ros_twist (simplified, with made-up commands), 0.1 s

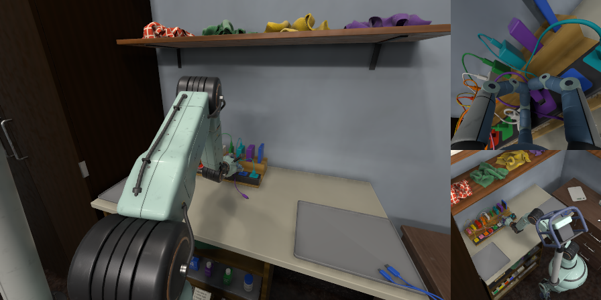R 711 119 84, 95 1 -31, -30 -20 -93, 1, tips 0 -2 133, 13 5 133, -9 3 132. Base. Camera -150 -185 551, 85 35 -40, 38 -93 0

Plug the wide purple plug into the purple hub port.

twist: {linear: {x: 0.002, y: 0.000, z: 0.015}, angular: {x: 0.00, y: 0.00, z: 0.00}}
gripper: {position: 0.000}
thumb: {thumb_x: 0.000, thumb_y: 0.000, thumb_z: 0.000}
index: {index_x: 0.000, index_y: 0.000, index_z: 0.000}
middle: {middle_x: 0.000, middle_y: 0.000, middle_z: 0.000}
cmd_vel: {linear: {x: 0.000, y: 0.000}, angular: {z: 0.00}}
